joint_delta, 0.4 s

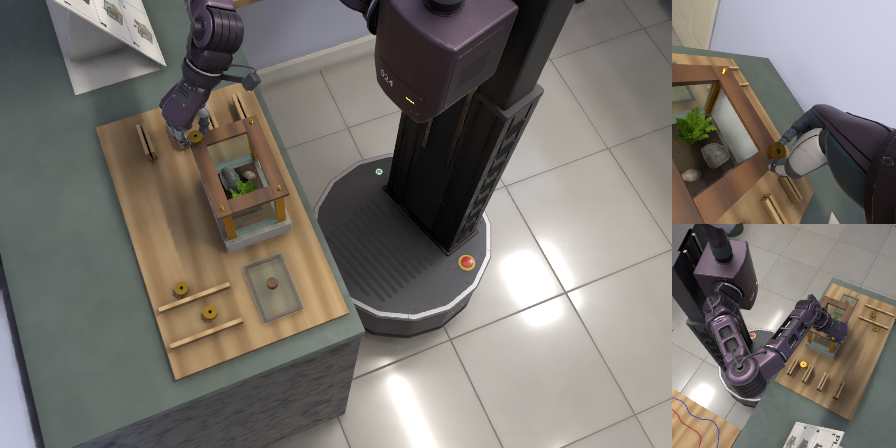R joints 120 56 -109 128 72 -70 71, 459 -149 1038, 0 0 -100, 99 10 0, 13, tips 12 20 105, 13 53 106, 6 38 58, -8 33 53, -18 34 48. Torso joints 633. Base. Camera 697 476 2066, -28 -31 -91, -77 64 2

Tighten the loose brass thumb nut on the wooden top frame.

R500499500500500499501503t490499500i509502500m500500500r500500500l500500500 B500500500
